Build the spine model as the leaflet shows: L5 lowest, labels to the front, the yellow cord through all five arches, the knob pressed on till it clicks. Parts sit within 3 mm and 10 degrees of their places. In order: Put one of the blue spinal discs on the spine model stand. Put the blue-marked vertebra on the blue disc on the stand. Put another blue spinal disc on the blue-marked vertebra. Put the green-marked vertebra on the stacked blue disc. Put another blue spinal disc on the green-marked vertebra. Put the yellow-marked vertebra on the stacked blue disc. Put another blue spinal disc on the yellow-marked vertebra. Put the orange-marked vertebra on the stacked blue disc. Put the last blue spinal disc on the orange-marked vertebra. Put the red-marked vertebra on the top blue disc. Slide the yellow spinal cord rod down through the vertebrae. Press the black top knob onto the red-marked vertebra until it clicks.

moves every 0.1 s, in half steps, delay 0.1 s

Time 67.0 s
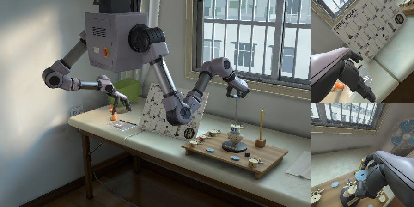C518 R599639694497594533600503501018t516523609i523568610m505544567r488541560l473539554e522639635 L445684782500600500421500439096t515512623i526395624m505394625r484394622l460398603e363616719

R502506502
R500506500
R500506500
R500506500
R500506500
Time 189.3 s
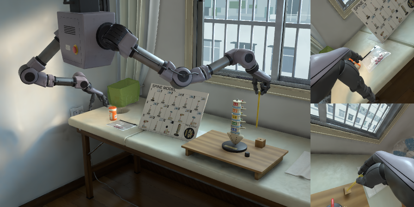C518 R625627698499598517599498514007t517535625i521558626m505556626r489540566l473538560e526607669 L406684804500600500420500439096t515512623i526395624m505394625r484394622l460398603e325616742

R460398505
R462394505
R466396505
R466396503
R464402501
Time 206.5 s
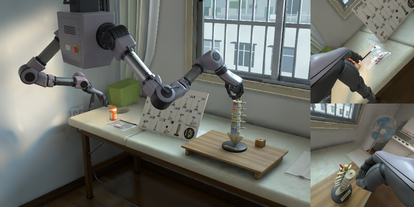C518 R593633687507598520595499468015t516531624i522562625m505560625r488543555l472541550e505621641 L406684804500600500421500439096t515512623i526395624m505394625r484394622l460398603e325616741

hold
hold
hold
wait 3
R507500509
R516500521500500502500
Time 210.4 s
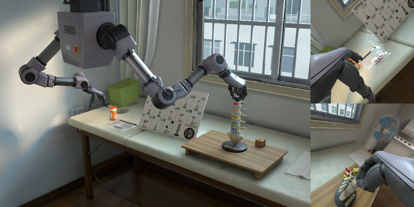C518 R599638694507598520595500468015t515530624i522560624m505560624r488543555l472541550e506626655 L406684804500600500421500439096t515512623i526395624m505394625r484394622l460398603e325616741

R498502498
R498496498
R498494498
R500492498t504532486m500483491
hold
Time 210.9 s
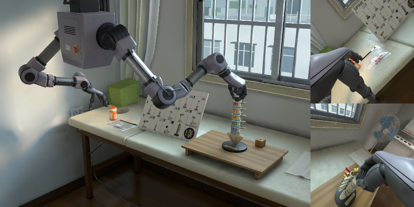C518 R599637694506598520595500468015t515531624i522561625m505561625r488543555l472541550e507625655 L406684804500600500420500439096t515512623i526395624m505394625r484394622l460398603e325616741

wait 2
Rt502517495i499492498m500491496
Rt500501500i500499500m500499500
Rt500499500i500501500m500501500
hold
Rt500500499i500501499m500501499
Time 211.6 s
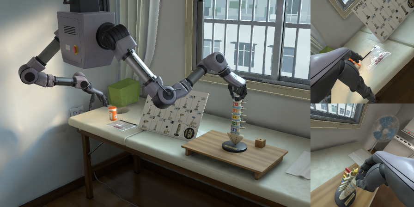C518 R599637694506598520595500468019t515529624i522563625m505562626r488543555l472541550e507625655 L406684804500600500420500439096t515512623i526395624m505394625r484394622l460398603e325616741

Rt500499500m500501500
Rt500495500i500505500m500505500
Rt500494500i501507501m500508500r500498505l500499504
Rr500499505l501497505
Rt500498500r500499505l500499505
R500496500r500499505l500499504
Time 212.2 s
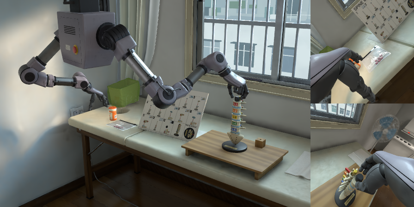C518 R599636694506598520595500468032t515523624i523570625m505570625r488542560l473538555e507625655 L406684804500600500420500439096t515512623i526395624m505394625r484394622l460398603e325616741

R500488500r500499505l500499504
R498476496r500499504
R497464490
R494456478l500500501
R489452465
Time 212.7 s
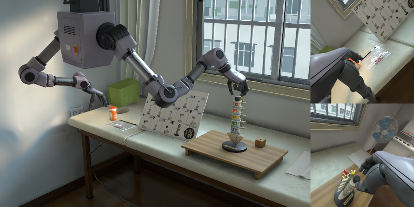C518 R598629691507598520595500468033t515523624i523570625m505570625r489540566l473538559e509622651 L406684804500600500420500439096t515512623i526395624m505394625r484394622l460398603e325616741

R484458451
R484466445
R484474449
R487482459
R490490473
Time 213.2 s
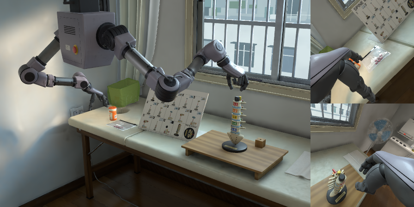C518 R594621679507598519595500468033t515523624i523570625m505570625r489540566l473538560e510608630 L406684804500600500420500439096t515512623i526395624m505394625r484394622l460398603e325616742

R495496488
hold
hold
hold
hold
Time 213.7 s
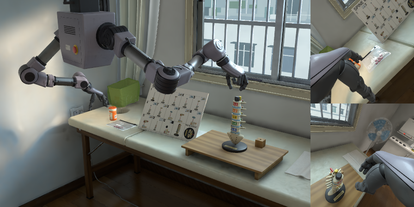C518 R593620677506598520595500468033t515523624i523570625m505570625r489540566l473538560e509596619 L406684804500600500420500439096t515512623i526395624m505394625r484394622l460398603e325616741

hold
hold
hold
hold
hold
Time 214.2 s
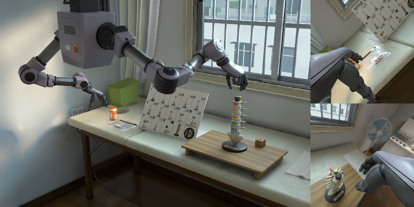C518 R593620677506598520595500468033t515523624i523570625m505570625r489540566l473538560e509596619 L406684804500600500420500439096t515512623i526395624m505394625r484394622l460398603e325616741

hold
hold
hold
hold
hold
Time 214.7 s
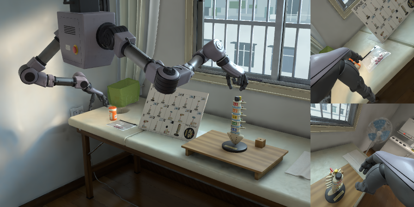C518 R593620677506598520595500468033t515523624i523570625m505570625r489540566l473538560e509596619 L406684804500600500420500439096t515512623i526395624m505394625r484394622l460398603e325616741

done
